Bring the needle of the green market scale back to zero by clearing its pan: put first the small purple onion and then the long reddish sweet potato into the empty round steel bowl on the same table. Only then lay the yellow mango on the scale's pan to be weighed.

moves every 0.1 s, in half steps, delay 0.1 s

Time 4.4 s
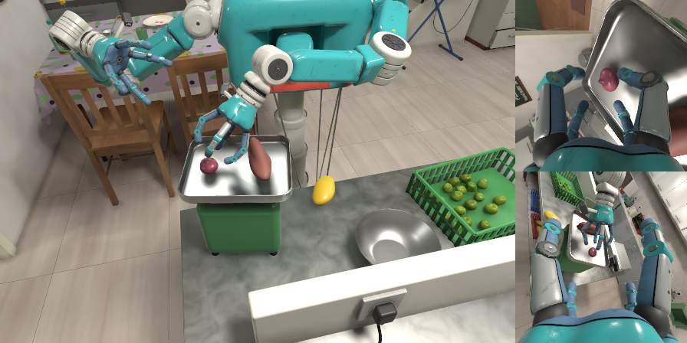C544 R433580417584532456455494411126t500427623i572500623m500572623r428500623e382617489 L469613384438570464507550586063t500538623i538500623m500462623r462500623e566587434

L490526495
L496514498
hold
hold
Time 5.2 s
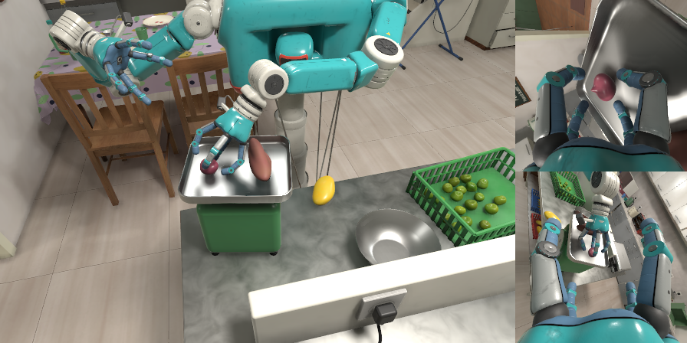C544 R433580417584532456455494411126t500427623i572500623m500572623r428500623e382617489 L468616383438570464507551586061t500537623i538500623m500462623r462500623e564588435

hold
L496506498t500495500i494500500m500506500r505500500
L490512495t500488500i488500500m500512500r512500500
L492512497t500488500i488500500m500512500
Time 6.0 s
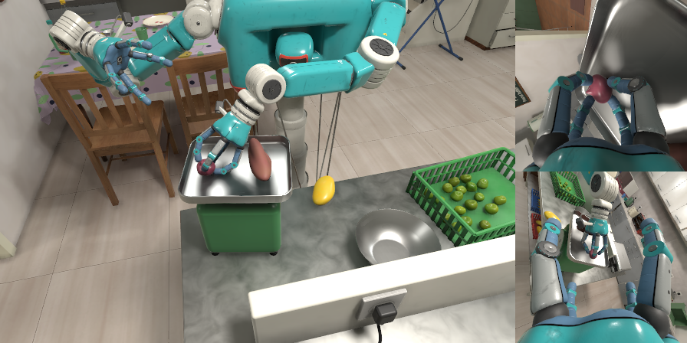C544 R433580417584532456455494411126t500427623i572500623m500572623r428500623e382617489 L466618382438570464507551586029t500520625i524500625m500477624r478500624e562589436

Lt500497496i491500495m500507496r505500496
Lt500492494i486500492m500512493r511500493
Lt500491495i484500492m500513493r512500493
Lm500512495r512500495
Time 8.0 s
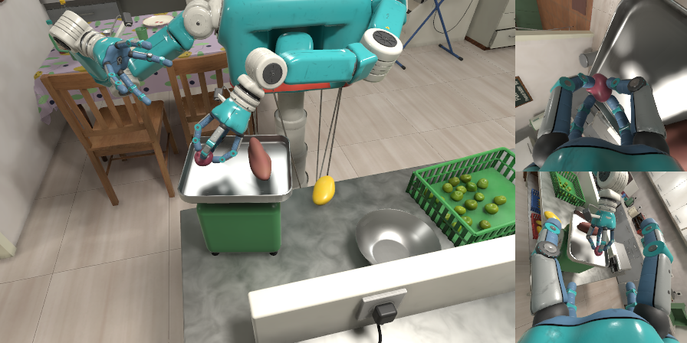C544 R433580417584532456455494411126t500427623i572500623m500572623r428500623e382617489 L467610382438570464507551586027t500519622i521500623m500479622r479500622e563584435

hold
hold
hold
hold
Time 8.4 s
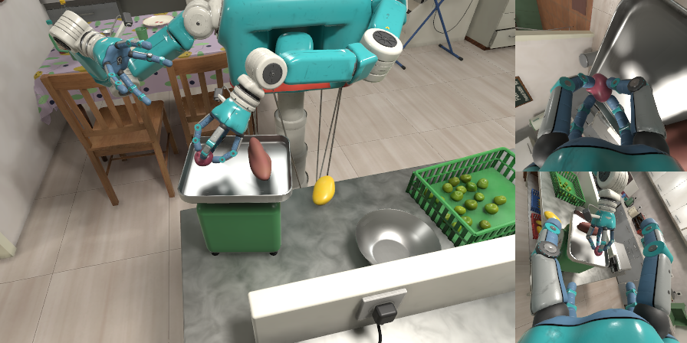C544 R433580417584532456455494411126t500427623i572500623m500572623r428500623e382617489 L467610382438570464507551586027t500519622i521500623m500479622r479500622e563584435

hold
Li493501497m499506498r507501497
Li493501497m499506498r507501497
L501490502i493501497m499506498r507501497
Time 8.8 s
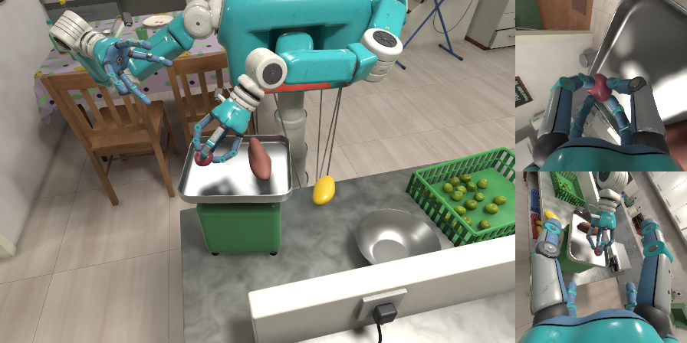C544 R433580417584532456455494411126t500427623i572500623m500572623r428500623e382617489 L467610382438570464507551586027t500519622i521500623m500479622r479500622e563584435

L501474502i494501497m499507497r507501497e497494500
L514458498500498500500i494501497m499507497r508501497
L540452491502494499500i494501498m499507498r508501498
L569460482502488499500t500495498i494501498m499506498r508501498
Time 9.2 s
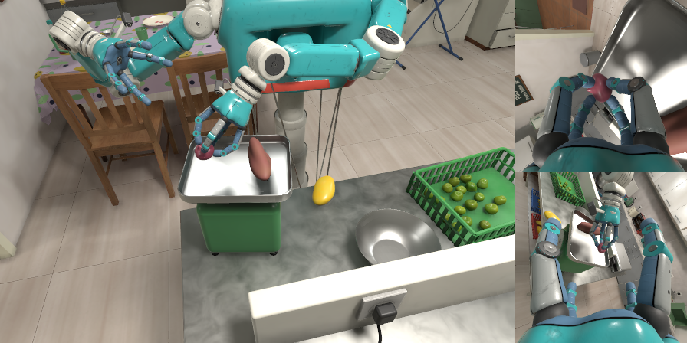C544 R433580417584532456455494411126t500427623i572500623m500572623r428500623e382617489 L471602382439570463505550586027t500519622i521500622m500479622r479500622e566581433

L592476478503484497500i494501498m499506498r508501497
L601492476503482497500i493502498m499506498r508501497
L604500476503480497500i493502498m499506498r508502497e581514490
L602502477503482497500i493502498m499506498r508502497e578516495
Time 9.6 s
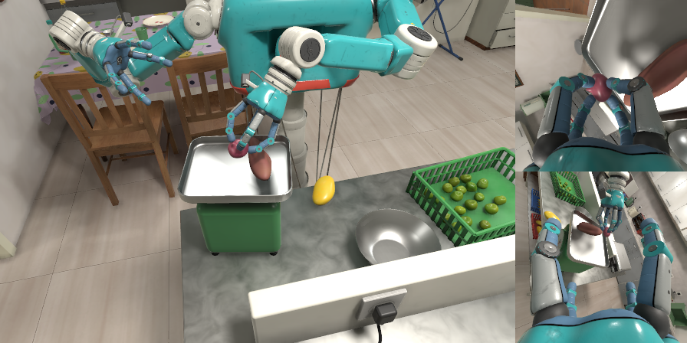C544 R433580417584532456455494411126t500427623i572500623m500572623r428500623e382617489 L492600376446572457494548587027t500519622i521500623m500479623r479500622e583582430

L604502476503482497500i494502497m498507497r508502496e575510498
L602502474503482497500i494502497m498507497r508502496e575510504
L601500476503482497500i494502497m498506497r508502496
L601502476503482497500i494502498m498506498r508502497
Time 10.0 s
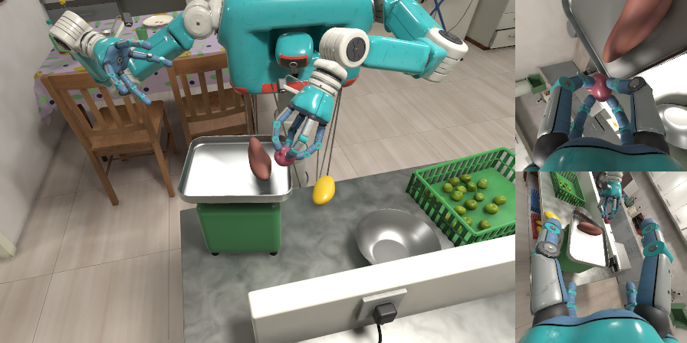C544 R433580417584532456455494411126t500427623i572500623m500572623r428500623e382617489 L516601370453574451483546587027t500519622i521500622m500479623r479500621e600584430

L602502477503482497500i494502498m498506498r508502497
L602502477503482497500i494502498m498506498r508502497
L602506474503480497500i494502498m498506497r508502497
L598514476503482497500i494502498m498506497r508502497
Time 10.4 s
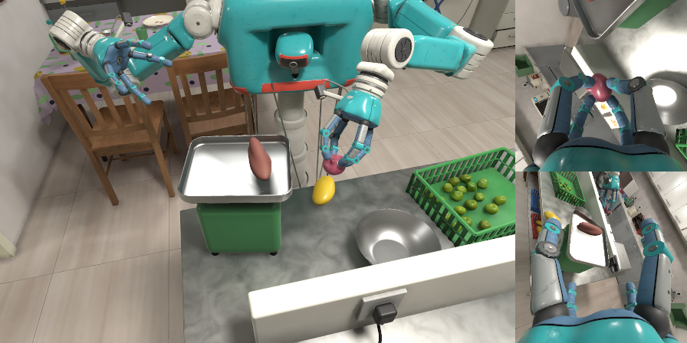C544 R433580417584532456455494411126t500427623i572500623m500572623r428500623e382617489 L539603365462576447471545585027t500519622i521500622m500479623r479500622e614584434

L597526477503482497500t500494497i494502498m498506497r508502497e550518520
L594538480503482497500i494502498m498506498r508502497e545524522
L586552480503482497500i494502498m498506498r508502497e542528524
L575564482502480499500i494502498m498506498r508502497e534536524
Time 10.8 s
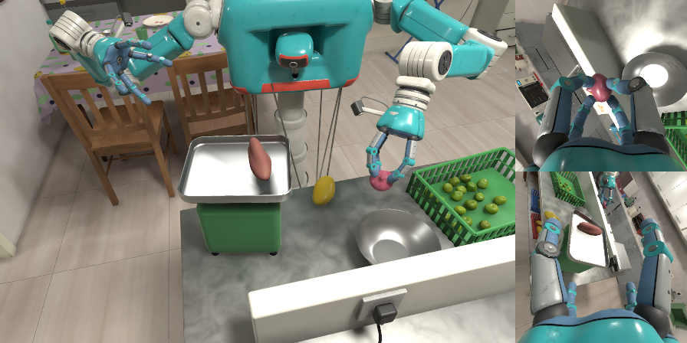C544 R433580417584532456455494411126t500427623i572500623m500572623r428500623e382617489 L559611360471578444461543581027t500519622i521500622m500479623r479500622e624589438

L562580486500480500500i494502498m498506498r508502497e527540522
L545590490500482500500i494502498m498506498r508502497e516544518
L532596494502482499500i494502498m498506498r508502497e503550516
L519600497503482497500i494502498m498506498r508502497
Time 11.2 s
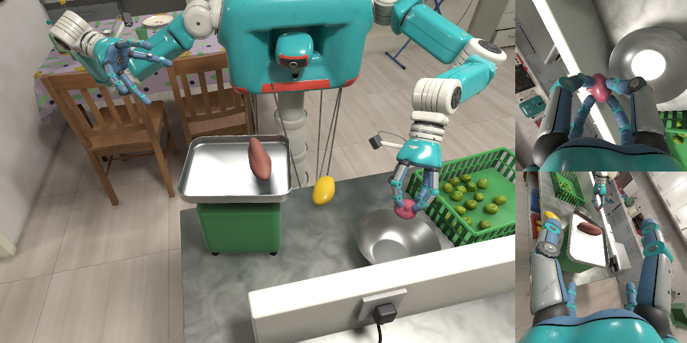C544 R433580417584532456455494411126t500427623i572500623m500572623r428500623e382617489 L571631357479578441450543575027t500519622i521500622m500479623r479500622e628599443

L507602502503480497500i494502498m498506498r508502497
L501600502503482497500i494502498m498506498r508502497
L498596501505484496500i494502498m498506498r508502497
L498584501505486496500i494502498m498507498r508502497
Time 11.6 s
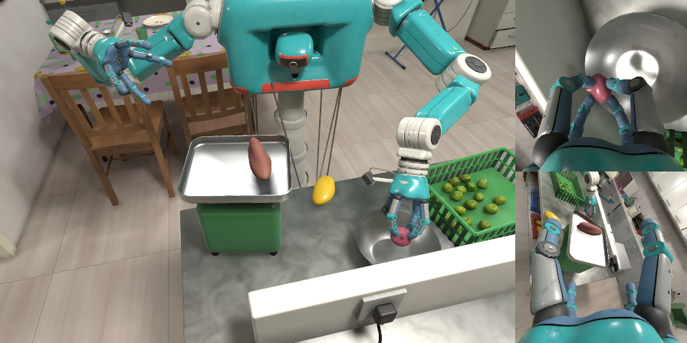C544 R433580417584532456455494411126t500427623i572500623m500572623r428500623e382617489 L572654356489581442441542569027t500519622i521500623m500479623r479500622e623609444

L497570503504488499500i494502498m498507498r508502497
L498558504503492500500i494502498m498506497r508502497
L500544503i494502498m498506497r508502497
L501528502i494502498m498506497r508502497
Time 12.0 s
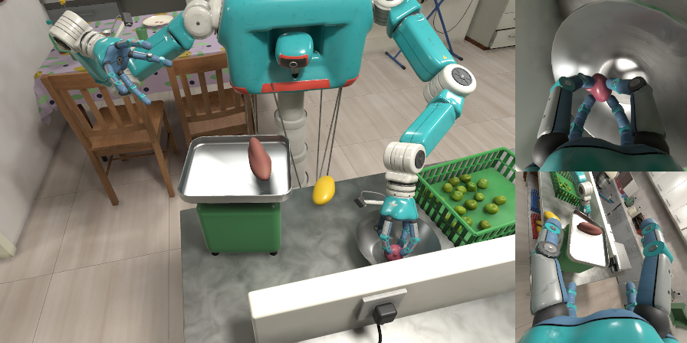C544 R433580417584532456455494411126t500427623i572500623m500572623r428500623e382617489 L572668357493582443437541566027t500519622i521500623m500479623r479500622e618614444

L501510502i494502498m498506498r508502497
Li494502498m498506498r509502497
Li493502497m498508497r510502496
Lt500493497i491502496m497510496r511502495
Lt500496498i495501498m499505498r506501497
L498498501t500499500i499500500m500501500r501500500
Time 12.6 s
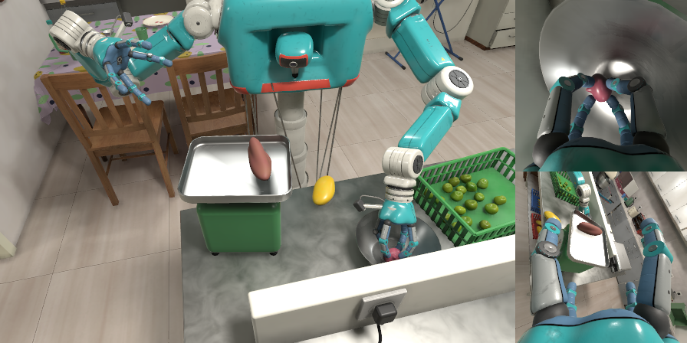C544 R433580417584532456455494411126t500427623i572500623m500572623r428500623e382617489 L572670357493582443437541566026t500519622i521500622m500479622r480500621e618615445

L498496501t500501500i501500500m500498500r498500500
L500494500t500503500i503500500m500497500r497500500
L500492500t500504500i504500500m500496500r496500500
Lt500508500i508500500m500493500r493500500
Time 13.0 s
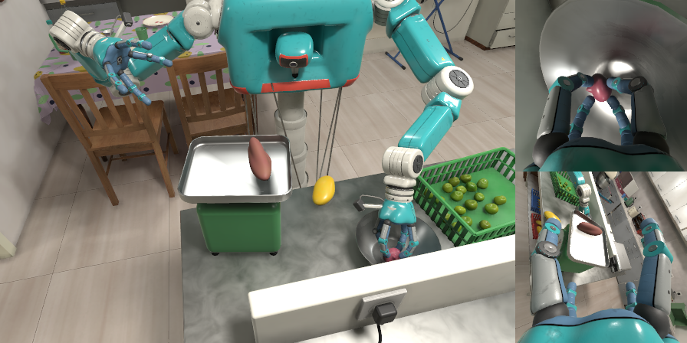C544 R433580417584532456455494411126t500427623i572500623m500572623r428500623e382617489 L572669357493582443437541566032t500522622i524500622m500476623r477500622e618615444

Lt500509500i508500500m500492500r491500501
Lt500508500
Lr496500501
Lt500503501i502500501
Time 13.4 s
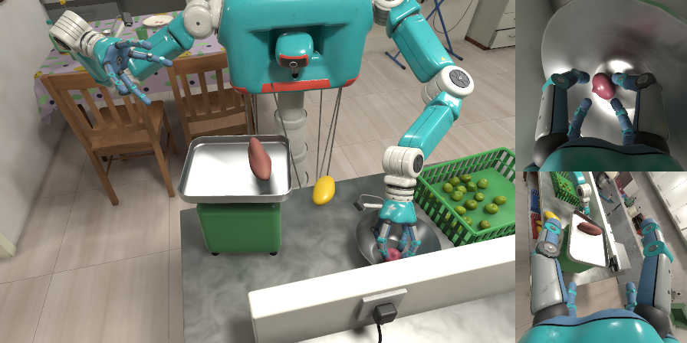C544 R433580417584532456455494411126t500427623i572500623m500572623r428500623e382617489 L572669356493582443437541566049t500531622i531500623m500469623r469500623e618614444

L501496502t500505501i505500501m500496501r496500501
L501482504t500512500i513500500m500488500r488500500
L501462510t500520500i520500500m500480500r480500500
L502436509m500482500r482500500e520482499
L502418506
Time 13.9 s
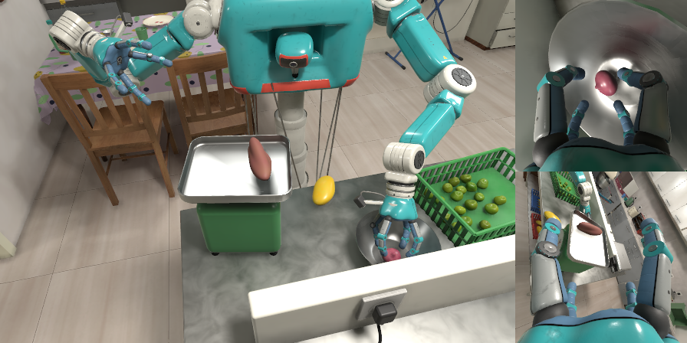C544 R433580417584532456455494411126t500427623i572500623m500572623r428500623e382617489 L572664358493582443437541566077t500546623i545500623m500456623r456500623e621612444

L501404504502498506500
L497396503502496511500
L491396505502496514500
L485398507499496517500i501500500
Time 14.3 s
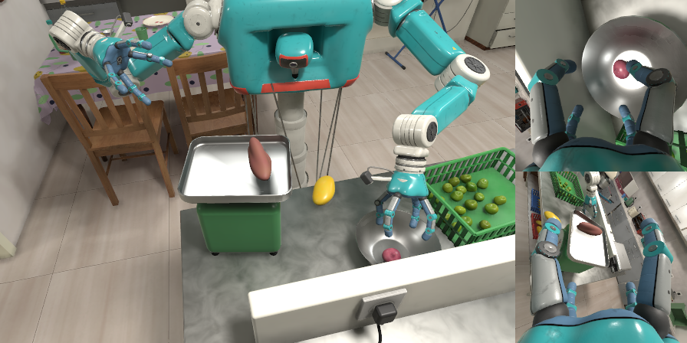C544 R433580417584532456455494411126t500427623i572500623m500572623r428500623e382617489 L571643358489582443433536565091t500552623i552500623m500448623r448500623e625603442

L474400512496498520500
L463406516496498522500e502482496
L449414521501498523500
L437424525507500520500
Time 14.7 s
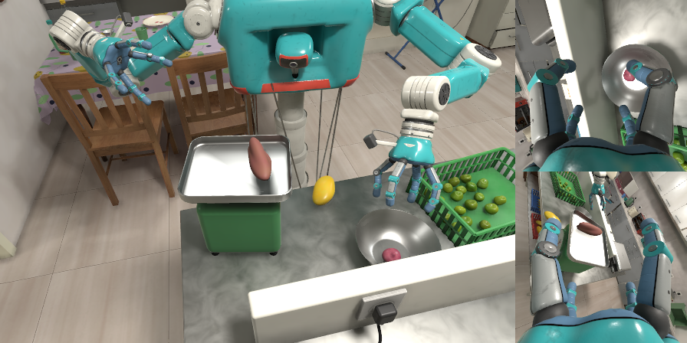C544 R433580417584532456455494411126t500427623i572500623m500572623r428500623e382617489 L564622361478578441427527563091t500552623i552500623m500448623r448500623e625598441

L427434529510500521500
L421444531513500521500
L415456534514502522500
L411464535517502522500
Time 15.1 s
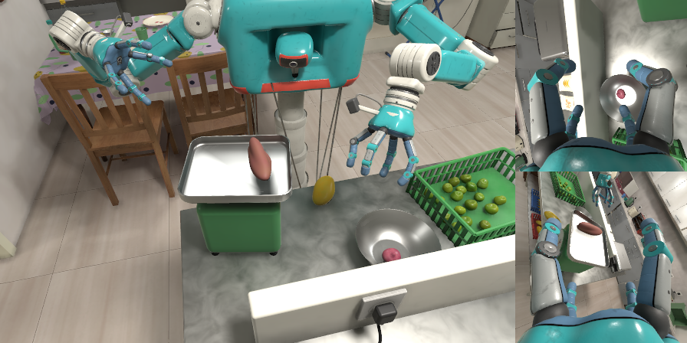C544 R433580417584532456455494411126t500427623i572500623m500572623r428500623e382617489 L548608368465578448425509565091t500552623i552500623m500448623r448500623e617594436

L410472536520502520500
L407476536521502518500e436498481
L410478533528500510500e426490482
L413478534532500504500
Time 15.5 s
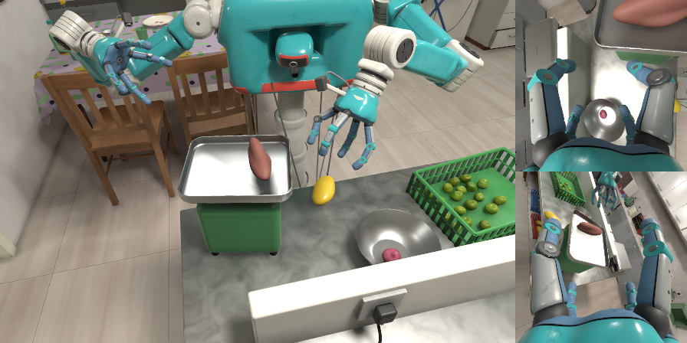C544 R433580417584532456455494411126t500427623i572500623m500572623r428500623e382617489 L527603376453579461425488565091t500552623i552500623m500448623r448500623e603592432

L417478533534500500500
L421480531531500496500
L429482528526500493500
L437484525520498493500
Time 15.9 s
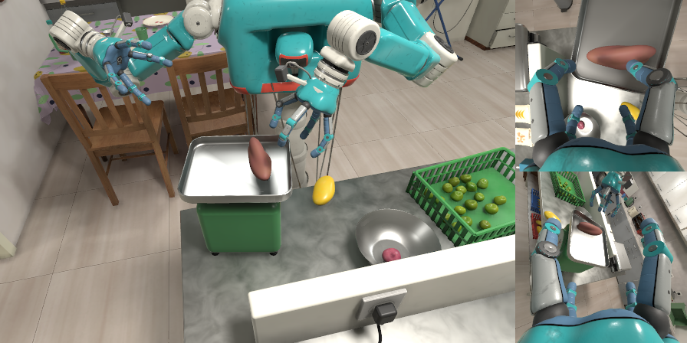C544 R433580417584532456455494411126t500427623i572500623m500572623r428500623e382617489 L509599382454587482425473560091t500553623i552500623m500448623r448500623e584583430

L452488521514498495500
L465490515510498496500
L482494507506498498500
L493496504
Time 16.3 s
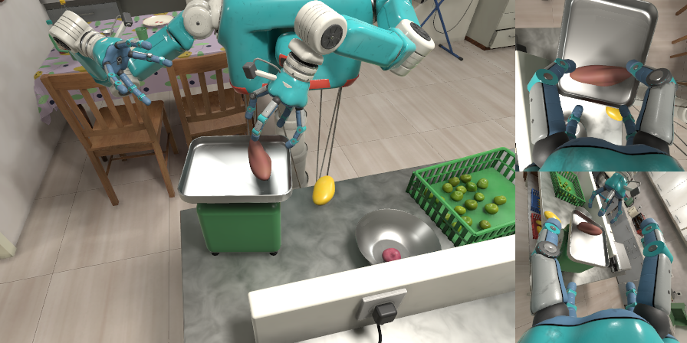C544 R433580417584532456455494411126t500427623i572500623m500572623r428500623e382617489 L499597386457590491423469556091t500553623i552500623m500448623r448500623e575578431

hold
hold
L499516498
L495536497
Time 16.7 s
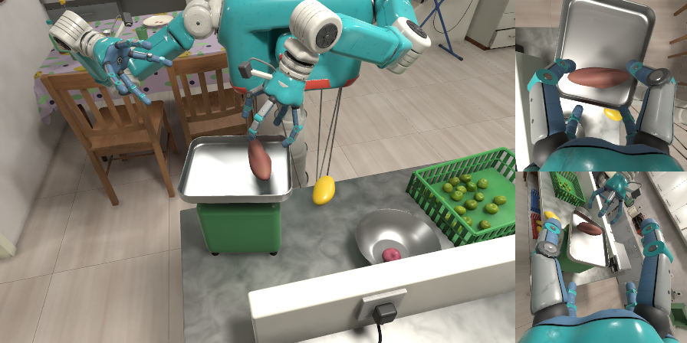C544 R433580417584532456455494411126t500427623i572500623m500572623r428500623e382617489 L499598386457590491423469556091t500553623i552500623m500448623r448500623e575578431

L492550497500498500500
L490556495
L487554498
L485546498
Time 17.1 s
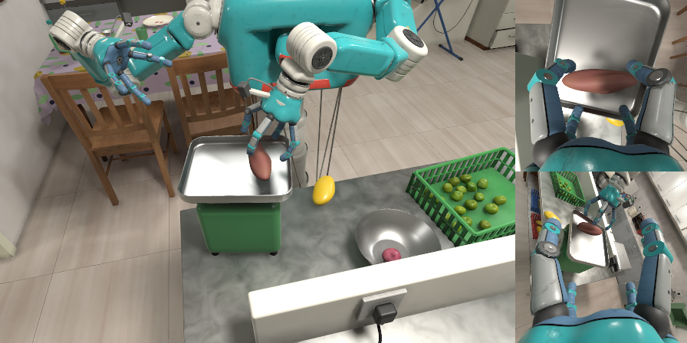C544 R433580417584532456455494411126t500427623i572500623m500572623r428500623e382617489 L497610385458590491422469555091t500553623i552500623m500448623r448500623e574585432

L487532498
L492522499e488518505
L493510501
hold
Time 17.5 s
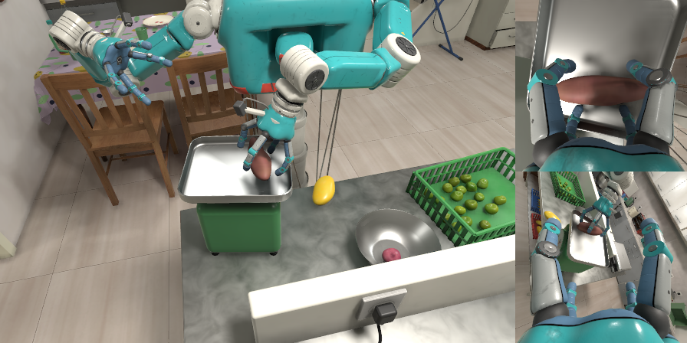C544 R433580417584532456455494411126t500427623i572500623m500572623r428500623e382617489 L494617384458590490422469555092t500553623i552500623m500447623r448500623e571588433

L498500501
hold
hold
L498502501t500496500i496500500m500505500r504500500
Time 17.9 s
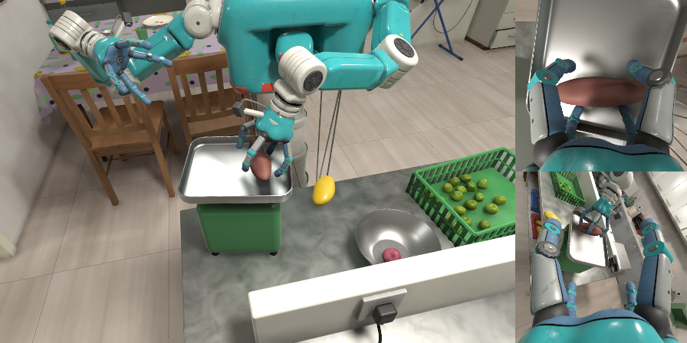C544 R433580417584532456455494411126t500427623i572500623m500572623r428500623e382617489 L494617384458590490422470555092t500553623i552500623m500447623r448500623e571587433

Lt500488500i488500500m500512500r512500500
L498502501m500513500
L497504500t500491500i488500500m500512500r499500500
Lt500493500i488500500m500512500r495500500
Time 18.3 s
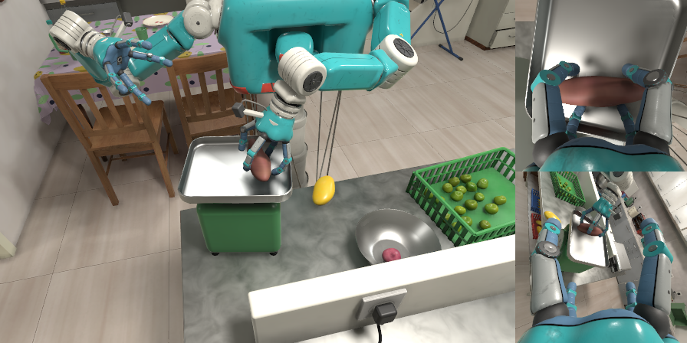C544 R433580417584532456455494411126t500427623i572500623m500572623r428500623e382617489 L494617384458590490422470555071t500542623i543500623m500457623r456500623e571588433

L498500501t500489500i488500500m500512500
Lt500488500i488500500m500499500
Lt500488500i501500500
Lt500497498i491500497m500511497r511500499
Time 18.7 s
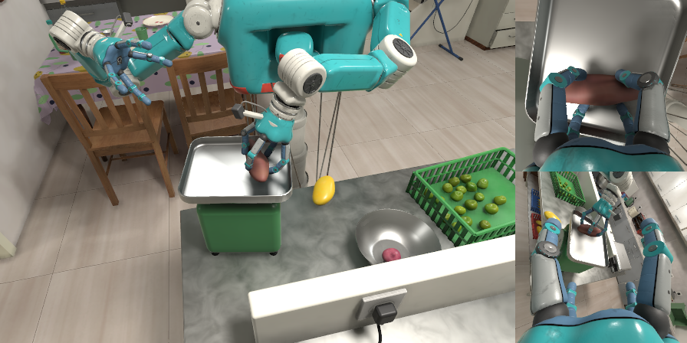C544 R433580417584532456455494411126t500427623i572500623m500572623r428500623e382617489 L494617384458590490422469555056t500532624i534500624m500462624r455500623e571588433

Lt500494496i482500493m500524493r522500496
Lt500489495i475500491m500532489r530499493
L498500501i477499492m500528490r527499494
Li478499492r526498494
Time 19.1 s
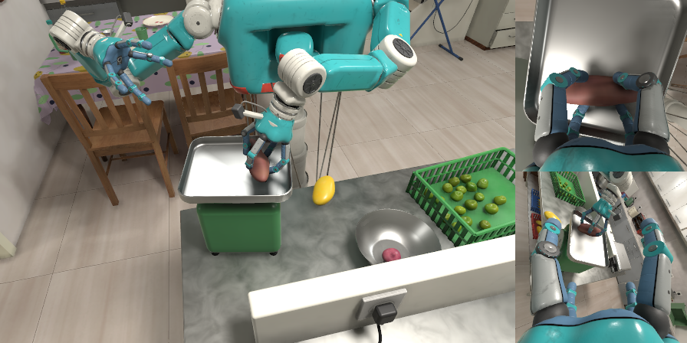C544 R433580417584532456455494411126t500427623i572500623m500572623r428500623e382617489 L494617384458590491422469555051t500530622i532500622m500465623r458500623e571588433

Li479499492m499525491r524498494
Li479499492m499525491r524498494
Li479498493m499525491r524498494
Li480498493m499525491r524497494
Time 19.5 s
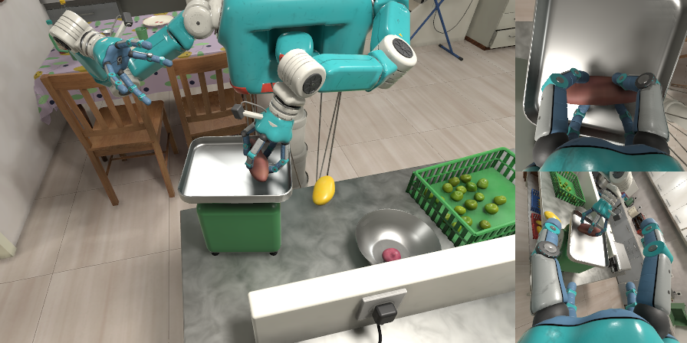C544 R433580417584532456455494411126t500427623i572500623m500572623r428500623e382617489 L494618384458590491422469555049t500529622i531500622m500466623r459500623e570588433

Li480498493m499525491r524497494
L500484500i480498493m499525491r524497494
L500466500498498501500i480497493m499525491r524497494
L510440499497492505500i480497493m499524491r523496494
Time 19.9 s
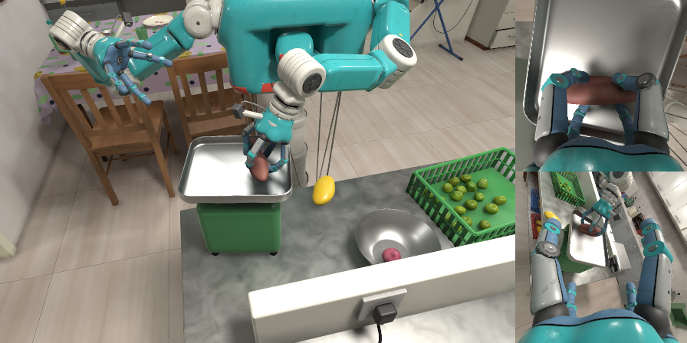C544 R433580417584532456455494411126t500427623i572500623m500572623r428500623e382617489 L494616384458590491422469555049t500529622i531500622m500467623r459500623e571586433

L523422499495484510500i480497493m499524491r523496494
L553434491493476514500i480497493m499524491r523496494
L586460483492470518500i480497493m499524491r523496494
L604490479492468518500i480496493m498524491r523496494e606550500
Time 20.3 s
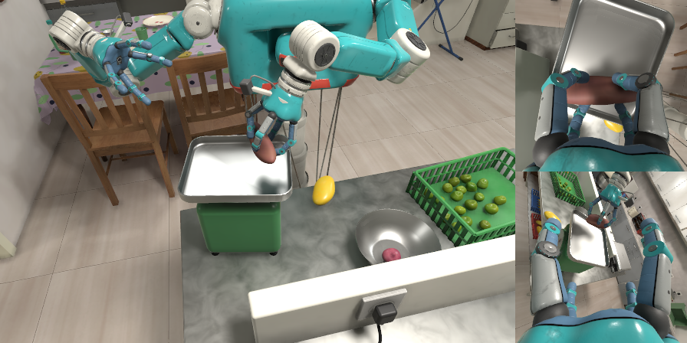C544 R433580417584532456455494411126t500427623i572500623m500572623r428500623e382617489 L502603382452586480418465545049t500529622i531500622m500467623r460500623e585586430

L604510479490470516500i480496493m498524491r523495494
L602518480492470512500i480496493m498524491r523495494
L601518481495470507500i480496493m498525491r523495494
L601520481498470504500i480496493m498525490r523495493
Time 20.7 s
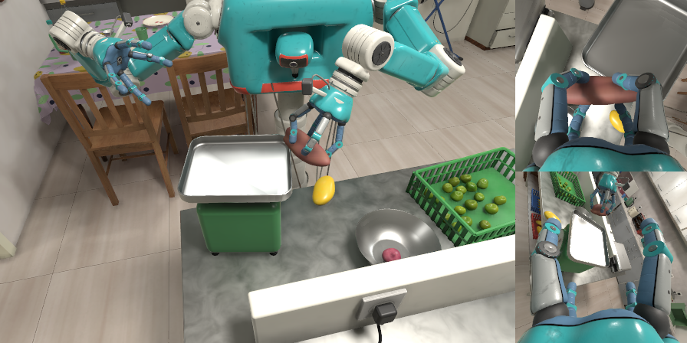C544 R433580417584532456455494411126t500427623i572500623m500572623r428500623e382617489 L525605377450579463414458527049t500529622i531500622m500467623r460500623e606597434

L602522480498470501500i480496493m498525490r523495493e565528526
L598526478500470500500i480496493m498524490r523495493e556528528
L596534480502468499500i480496493m498524490r523495493
L591544482502468499500t500491496i481496493m498524490r523495493
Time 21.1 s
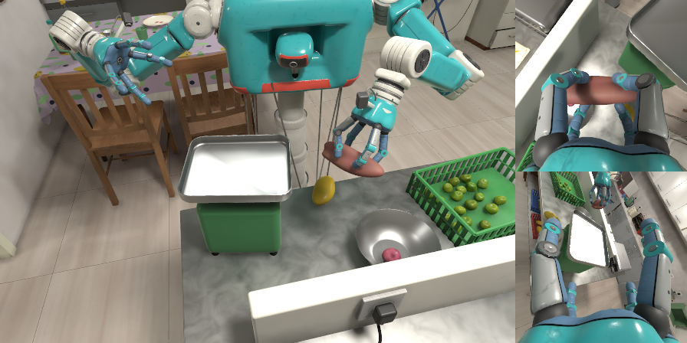C544 R433580417584532456455494411126t500427623i572500623m500572623r428500623e382617489 L547611372459578452410457507049t500530622i531500622m500467622r460500623e620603440

L582556484500470500500t500491497i481495493m498524491r523495493
L572568485502470499500i481495493m498524491r523495493
L563578487507470496500i481495494m498524491r523495494
L547584491514470495500i481495493m498524490r523494493
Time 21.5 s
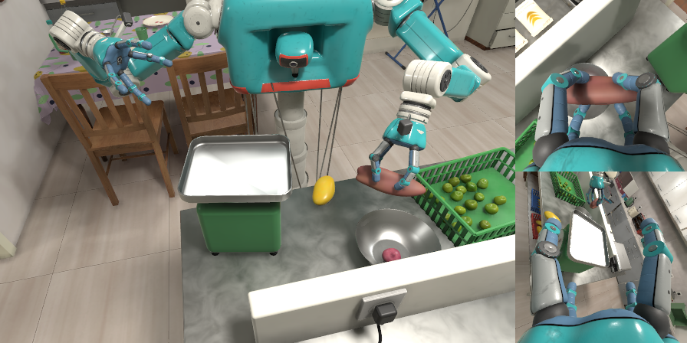C544 R433580417584532456455494411126t500427623i572500623m500572623r428500623e382617489 L565626368472579445411457485049t500530622i531500622m500468622r460500623e627610446

L533586492520472493500i481495493m498524490r523494493
L519582497523474493500i481495493m498524490r523494493e472522495
L510578499526476493500i481495494m498524491r523494493e462520490
L504574499526478493500i481495494m498523491r523494493
